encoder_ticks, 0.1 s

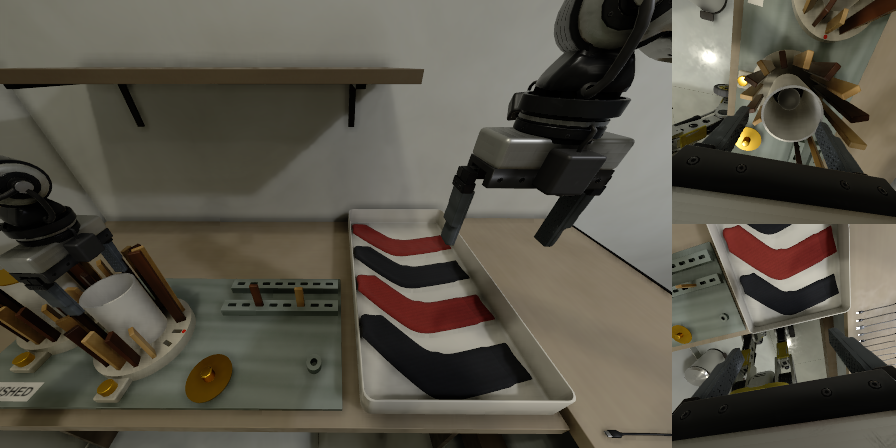R joints 129 51 -101 115 -60 98 -117, 353 -197 375, 0 0 -100, 0 -100 0, 110. L joints 98 82 -97 101 -91 92 -70, 390 445 216, 0 4 -100, 100 2 0, 86. Torso joints 438. Base. Camera 128 2 547, 82 2 -58, 2 -100 0
3518,2631,894,3354,1366,3160,717,110,3165,2979,949,3200,1017,3094,1254,86,438,0,0,2048

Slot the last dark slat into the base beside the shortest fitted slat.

3517,2631,894,3352,1366,3159,716,110,3169,2964,954,3298,966,3138,1362,55,438,0,0,2048
